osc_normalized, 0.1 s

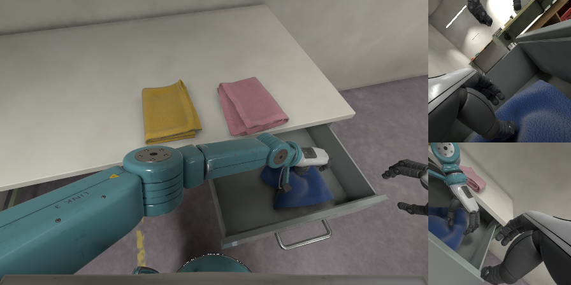R 323 -417 834, 30 7 -95, 93 22 31, 54, tips 15 12 124, 21 81 126, 4 81 125. L 430 -299 713, 7 -32 -94, -19 92 -33, 44, tips 15 -17 125, 21 -76 126, 4 -76 126. Base. Head 0 57. Camera 169 0 1273, 54 0 -84, 0 -100 0

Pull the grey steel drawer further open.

[0.000, 0.000, 0.000, 0.000, 0.000, 0.000, -0.13, 0.000, 0.000, 0.000, 0.000, 0.000, 0.000, 0.000, 0.000, 0.000, -0.003, 0.003, 0.020, 0.014, 0.000, -0.007, 0.07, 0.000, 0.000, 0.000, 0.000, 0.000, 0.000, 0.000, -0.006, 0.000, 0.000, 0.000, 0.000, 0.000, 0.000]
